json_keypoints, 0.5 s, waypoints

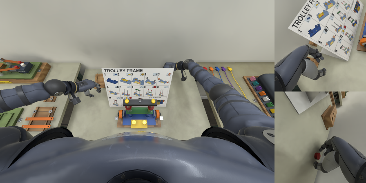R 663 -253 15, 50 0 -87, 0 100 0, 24, tips 15 20 124, 15 74 126, 6 43 74, -10 40 66, -22 39 59. L 380 270 143, -1 0 -100, -76 65 0, 28, tips 15 -26 124, 24 -69 126, 7 -68 125, -10 -40 66, -21 -39 60. Base. Head 0 63. Camera 113 0 691, 45 0 -89, 0 -100 0
{"right": {"points": [602.8, -253.1, 118.6, 662.6, -274.9, 14.5, 662.6, -231.2, 14.6], "thumb": [15.0, 19.8, 124.3], "index": [15.1, 73.9, 125.5], "middle": [6.3, 43.2, 74.2], "ring": [-9.8, 39.9, 65.9], "little": [-21.7, 39.2, 59.1]}, "left": {"points": [380.6, 270.2, 262.9, 361.7, 285.1, 142.9, 398.3, 254.2, 142.8], "thumb": [15.1, -25.6, 124.3], "index": [24.2, -68.6, 125.9], "middle": [6.7, -68.4, 125.4], "ring": [-9.8, -40.3, 65.8], "little": [-21.1, -38.8, 59.7]}, "base": [0.0, 0.0, 0.000], "head": [-0.001, 1.100]}

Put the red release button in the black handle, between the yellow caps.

{"right": {"points": [602.9, -253.2, 118.5, 662.6, -267.9, 14.3, 662.6, -238.2, 14.4], "thumb": [14.9, 28.3, 124.3], "index": [15.1, 63.1, 125.7], "middle": [6.2, 43.2, 74.2], "ring": [-9.8, 39.8, 65.8], "little": [-21.6, 39.2, 59.2]}, "left": {"points": [380.8, 270.3, 262.7, 361.4, 285.5, 142.8, 398.8, 253.9, 142.7], "thumb": [15.0, -25.7, 124.4], "index": [23.9, -69.1, 125.9], "middle": [6.6, -68.5, 125.4], "ring": [-9.9, -40.4, 65.4], "little": [-21.3, -39.3, 59.3]}, "base": [-0.2, 0.0, 0.000], "head": [-0.006, 1.097]}
